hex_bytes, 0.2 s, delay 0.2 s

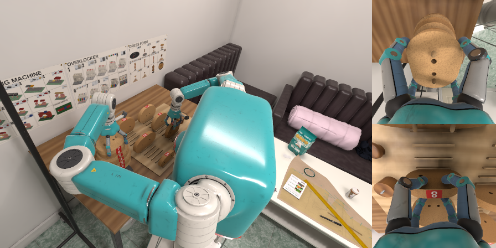R 29 821 938, -1 100 -1, -98 -2 -18, 40, tips 0 -26 123, 28 0 123, 0 28 123, -27 0 123. L -239 658 593, -1 100 1, 98 1 19, 111, tips 0 63 123, 63 0 123, 0 -61 123, -61 0 123. Base. Camera 917, 9 65 76, 99 -13 0

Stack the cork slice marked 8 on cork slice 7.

800800800800800800DBE8007D67F67BB8007FD8007FD8037D78008048047F87EE80080080000080083C8008358007F18007C67F67C08007F6800800800
